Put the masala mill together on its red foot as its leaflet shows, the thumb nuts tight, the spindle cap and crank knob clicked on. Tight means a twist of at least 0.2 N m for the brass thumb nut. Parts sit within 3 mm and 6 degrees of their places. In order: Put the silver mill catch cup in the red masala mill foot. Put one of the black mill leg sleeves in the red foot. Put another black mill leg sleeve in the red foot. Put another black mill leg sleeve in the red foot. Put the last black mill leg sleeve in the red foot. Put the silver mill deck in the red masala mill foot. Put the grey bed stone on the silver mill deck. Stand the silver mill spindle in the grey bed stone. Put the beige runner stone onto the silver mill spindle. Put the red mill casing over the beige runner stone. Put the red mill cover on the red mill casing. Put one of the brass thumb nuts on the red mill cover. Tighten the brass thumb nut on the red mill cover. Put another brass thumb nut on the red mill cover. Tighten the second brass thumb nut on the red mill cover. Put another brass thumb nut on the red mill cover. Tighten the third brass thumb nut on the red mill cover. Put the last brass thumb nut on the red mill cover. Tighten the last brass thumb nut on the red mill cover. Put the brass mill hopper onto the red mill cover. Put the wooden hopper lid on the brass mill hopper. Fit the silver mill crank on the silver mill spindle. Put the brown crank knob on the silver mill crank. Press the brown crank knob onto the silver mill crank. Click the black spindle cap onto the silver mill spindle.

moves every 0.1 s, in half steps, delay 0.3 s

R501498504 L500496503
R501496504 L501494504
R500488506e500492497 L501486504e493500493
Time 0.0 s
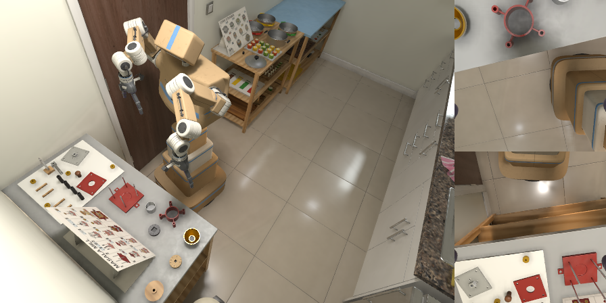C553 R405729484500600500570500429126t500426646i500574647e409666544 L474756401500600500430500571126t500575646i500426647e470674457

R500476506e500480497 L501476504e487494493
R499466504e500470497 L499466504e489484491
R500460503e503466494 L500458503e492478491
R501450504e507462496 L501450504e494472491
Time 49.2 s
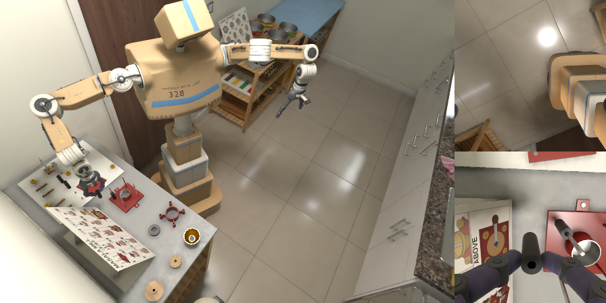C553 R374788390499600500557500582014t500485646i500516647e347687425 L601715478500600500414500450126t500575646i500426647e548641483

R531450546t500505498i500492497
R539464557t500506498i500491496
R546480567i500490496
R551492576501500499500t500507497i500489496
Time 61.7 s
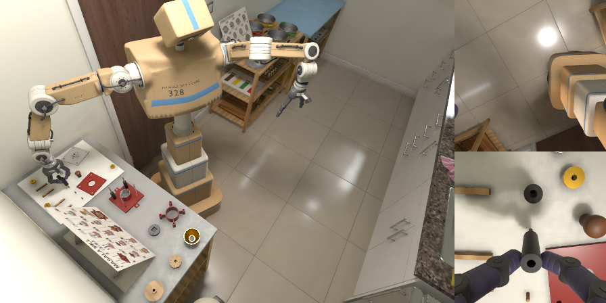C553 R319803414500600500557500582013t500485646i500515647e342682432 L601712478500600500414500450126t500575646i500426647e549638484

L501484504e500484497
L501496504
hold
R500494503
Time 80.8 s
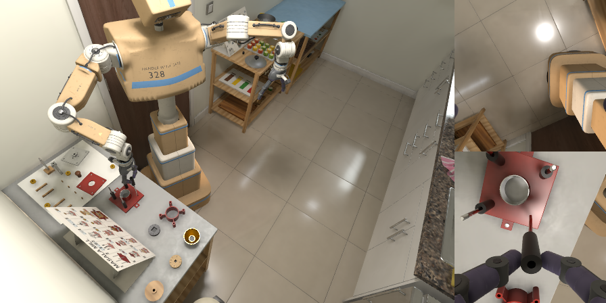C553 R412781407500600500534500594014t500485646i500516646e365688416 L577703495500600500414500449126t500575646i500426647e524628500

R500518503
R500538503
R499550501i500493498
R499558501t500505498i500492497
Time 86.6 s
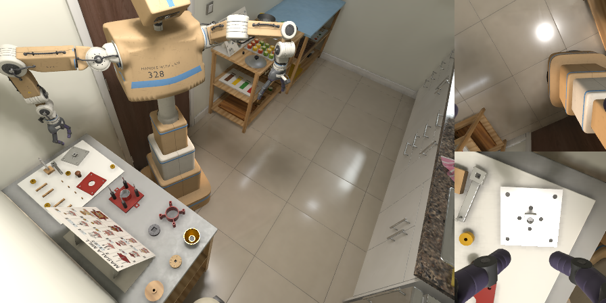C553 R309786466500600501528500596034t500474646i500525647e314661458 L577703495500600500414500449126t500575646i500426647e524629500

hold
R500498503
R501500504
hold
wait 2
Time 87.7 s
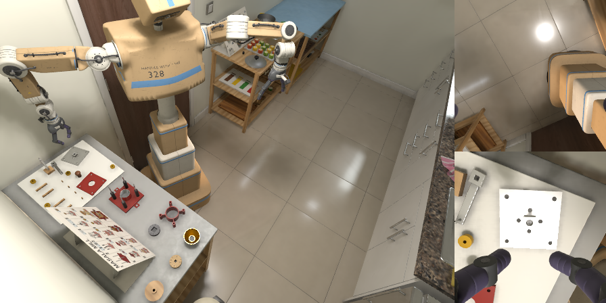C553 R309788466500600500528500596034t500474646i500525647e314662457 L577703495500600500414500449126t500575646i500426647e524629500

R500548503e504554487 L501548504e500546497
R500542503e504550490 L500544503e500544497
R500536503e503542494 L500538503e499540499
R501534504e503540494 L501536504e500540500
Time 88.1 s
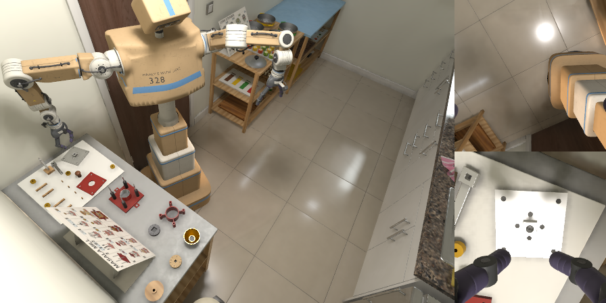C553 R309798466500600501528500596034t500474646i500525647e315672453 L577714495500600500414500449126t500575646i500426647e524637499

R501536504e503542494 L501538504e500540500
R500538503e503542494 L501538504e500540500
R500528500e504534493 L500528503e500534503
R501512501e504518493 L500512503e500522506
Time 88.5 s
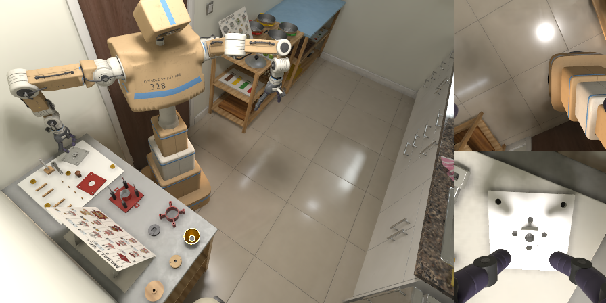C553 R309807466500600500528500596034t500474646i500525647e316682451 L577723495500600500414500449126t500575646i500426647e524647499

hold
hold
L501500504
hold
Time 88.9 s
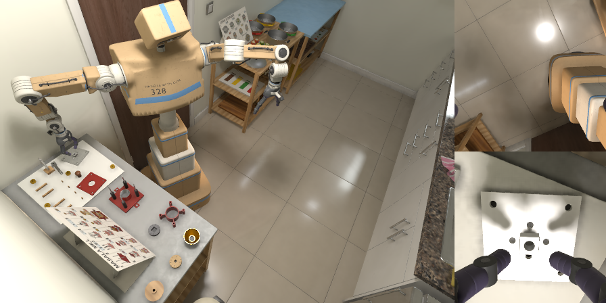C553 R309812466500600500528500596034t500474646i500525647e317689450 L576728494500600500414500450126t500575646i500426647e524654500

hold
R500512503
R500528503499502499500
R501536501
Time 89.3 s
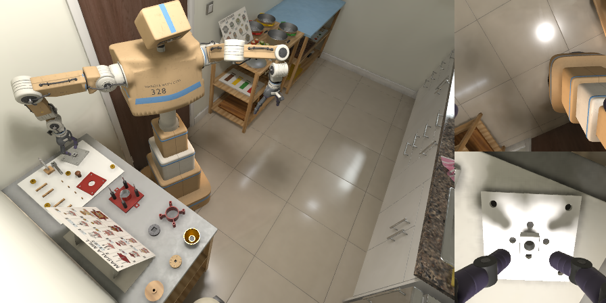C553 R309812466500600500528500596034t500474646i500525647e317689450 L577728495500600500414500449126t500575646i500426647e524654500

R499536501
R500522503
R501506501
hold
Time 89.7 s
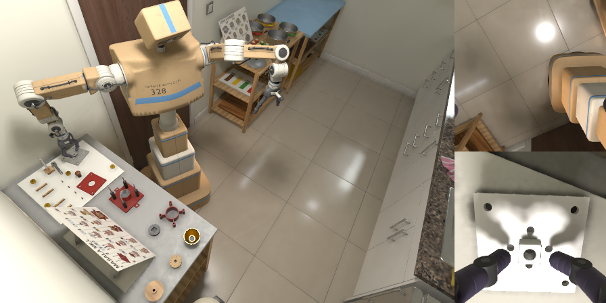C553 R309818466501600500529500596034t500474646i500525647e317694450 L577728495500600500414500449126t500575646i500426647e524654500

hold
Rt500504500i500496500
Rt500506500i500495500
Rt500506500i500499500
Rt500506500i500502500
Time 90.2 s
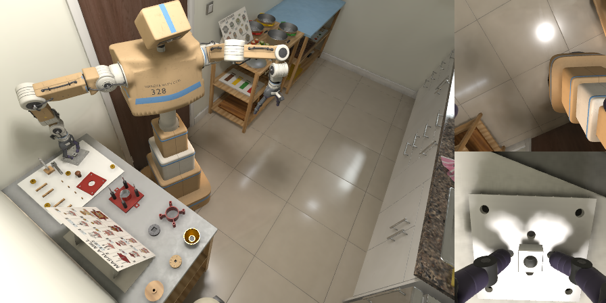C553 R309820466500600500529500596034t500474646i500525647e317697450 L577728495500600500414500449126t500575646i500426647e524654500

Rt500506500
Rt500506500
R501498504t500503499i500496499
Rt500507496i500487496
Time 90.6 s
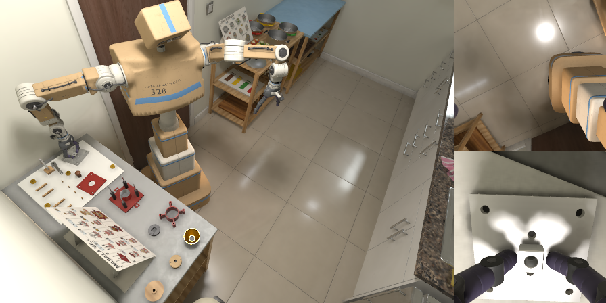C553 R309820466500600500529500596025t500481646i500523647e317697450 L577728495500600500414500449126t500575646i500426647e524654500

Rt500511494i500479493
Rt500513494i500479492
Rt500514494
hold
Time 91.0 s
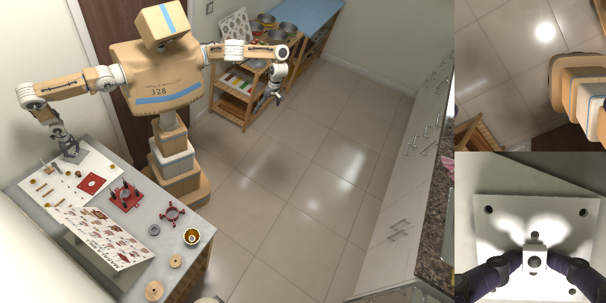C553 R309821466500600500529500596019t500485646i500521646e317697450 L577728495500600500414500449126t500575646i500426647e524654500

hold
Ri500480492
hold
R500494503
hold
R500496503
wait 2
R500476503
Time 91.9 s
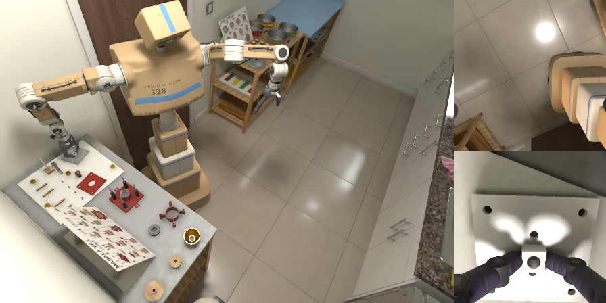C553 R309820466500600500529500596016t500486645i500519646e317697450 L577728495500600500414500449126t500575646i500426647e524654500

R500452503
R500430503
R500414503
R501408504
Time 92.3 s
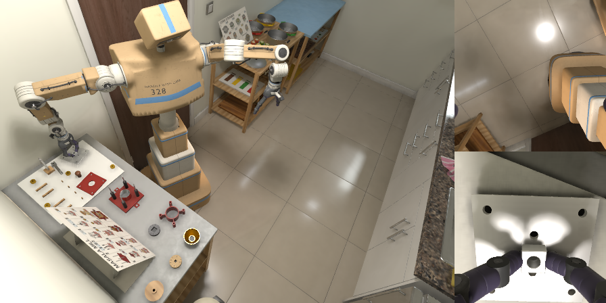C553 R309817466500600500529500596016t500486645i500519646e317695450 L576728494500600500414500449126t500575646i500426647e524654500

R503406503
R501410501
R500412503
R500432503
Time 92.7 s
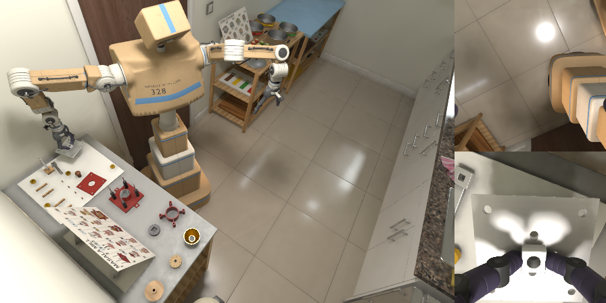C553 R309799466500600500529500596016t500486645i500519646e319679450 L577728495500600500414500449126t500575646i500426647e524654500

R500448503
R500472503
hold
hold
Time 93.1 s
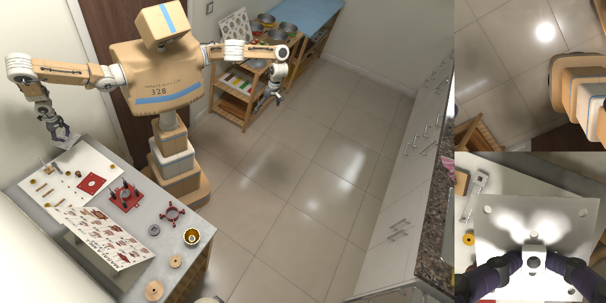C553 R309783466500600500529500596016t500486645i500519646e325663450 L577728495500600500414500449126t500575646i500426647e524654500

hold
hold
hold
R501498504
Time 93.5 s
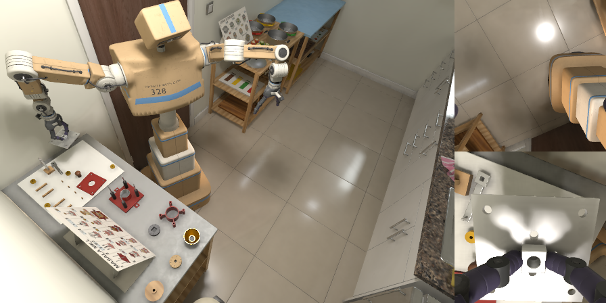C553 R309781466500600500529500596016t500486645i500519646e326660450 L576728494500600500414500449126t500575646i500426647e524654500

hold
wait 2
B501500500
B505502500
B510505500
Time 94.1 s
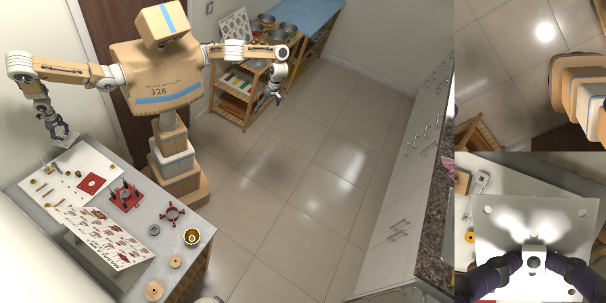C553 R309781466500600500529500596016t500486645i500519646e326660451 L577728495500600500414500449126t500575646i500426647e524654500

B515507500
B520509500
B525512500
B529514500
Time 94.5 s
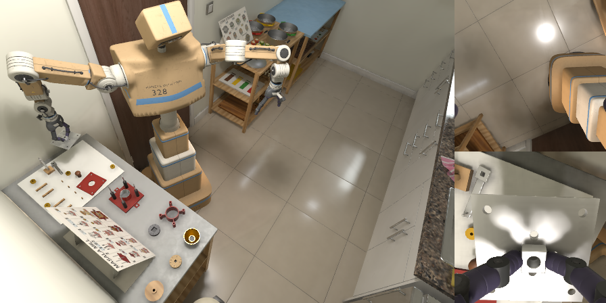C553 R312782464501600500529500596016t500486645i500519646e328660449 L579728493500600500414500449126t500575646i500426647e527654498

B533516500
B537517500
B541518500
B544520499
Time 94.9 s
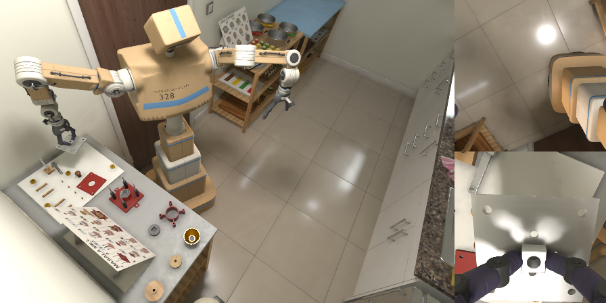C553 R322781457500600500529500596016t500486645i500519646e338660443 L590728486500600500414500449126t500575646i500426647e536654492

B546522499
B547522500
B548522500
B548522500
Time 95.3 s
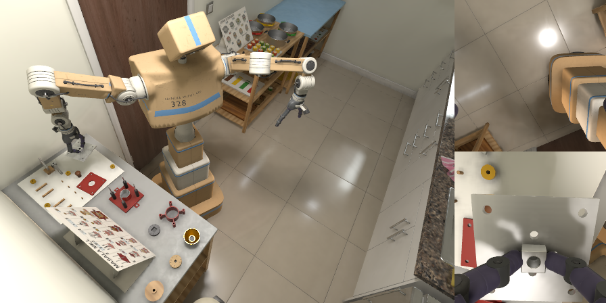C553 R338782446500600500529500596016t500486645i500519646e353660432 L606728474500600500414500450126t500575646i500426647e552654481

B549523500
B546522500
L500498506 B546521500
B544520500
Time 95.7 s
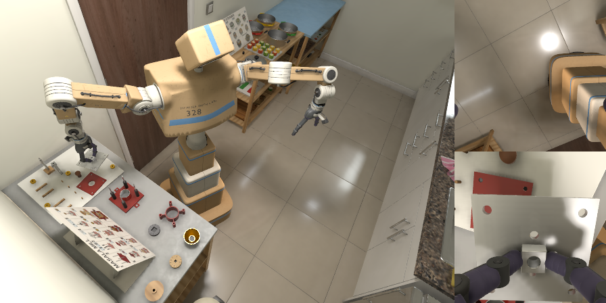C553 R358781432500600500529500596016t500486645i500519646e373660418 L625728460500600500414500450126t500575646i500426647e571654467

B541519500
R500496503 B538518500
B535517500
B531515499
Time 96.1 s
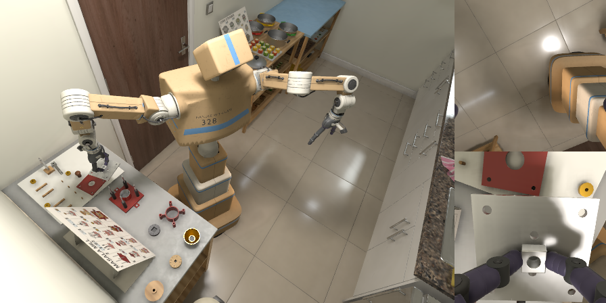C553 R376781420500600500529500596016t500486645i500519646e391660406 L643728448500600500414500450126t500575646i500426647e589654455

B527512499
B522510500
B517508500
B512505500
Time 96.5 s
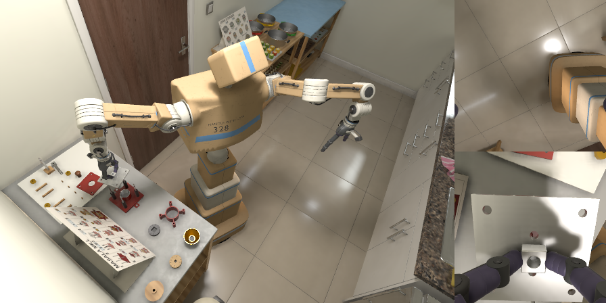C553 R389781411500600500529500596016t500486645i500519646e405660397 L657728439500600500414500450126t500575646i500426647e603654445

B506503500
hold
hold
hold
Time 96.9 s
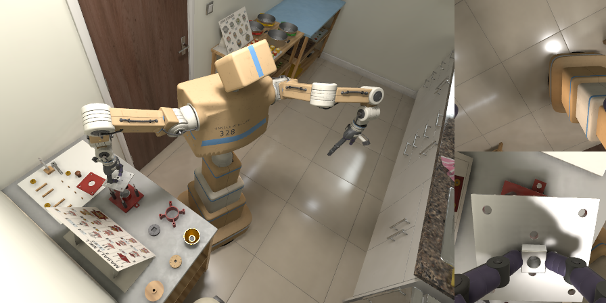C553 R395781407500600500529500596016t500486645i500519646e411661392 L663728434500600500414500450126t500575646i500426647e609654440

hold
hold
R506502494500516500500
R509512486500534500500
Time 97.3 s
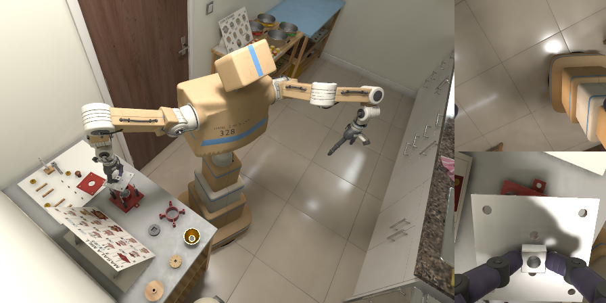C553 R395781407501600500529500596016t500486645i500519646e412660391 L662728435500600500414500450126t500575646i500426647e610654440

R509518486500542500500
R507518490500540500500
R504512496499524501500
R503504500
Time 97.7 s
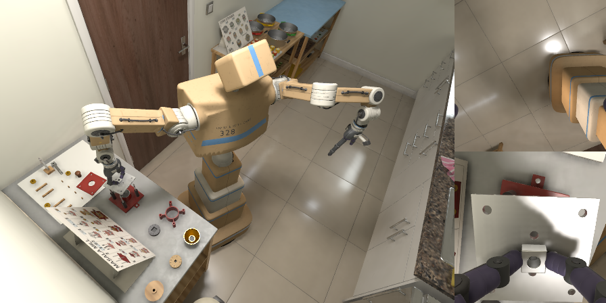C553 R396784404501600500545500590016t500486645i500519646e412661391 L663728435500600500414500450126t500575646i500426647e610654440

hold
R500498503
hold
hold
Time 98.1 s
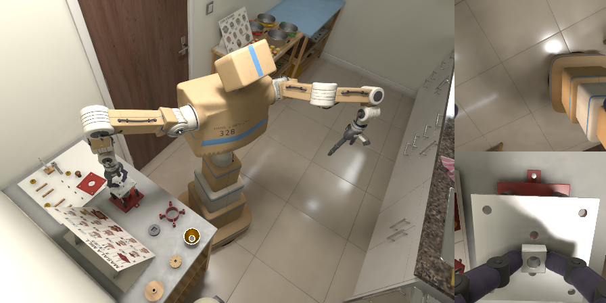C553 R397787403500600499557500582016t500486645i500519646e411663391 L663728435500600500414500450126t500575646i500426647e610654440

hold
R501498504
R501502504
R500504503
R500504503
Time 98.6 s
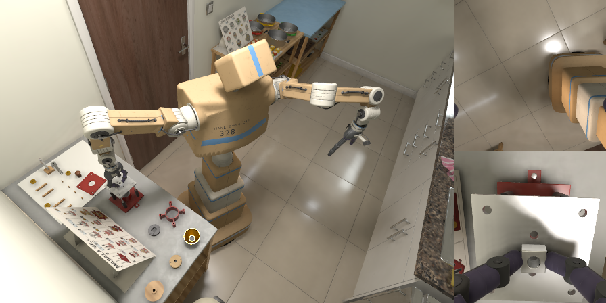C553 R397787403500600499557500582016t500486645i500519646e410664391 L663728435500600500414500450126t500575646i500426647e610654440

R500504503
R500506503
R503506503
R503504503
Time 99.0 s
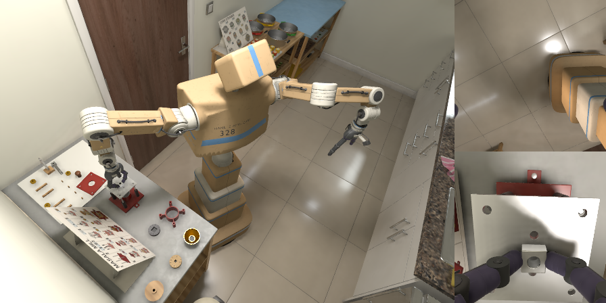C553 R397789403500600500557500582016t500486645i500519646e410665391 L663728435500600500414500450126t500575646i500426647e610654440

hold
R500498503
hold
R500496503t500513495i500479492
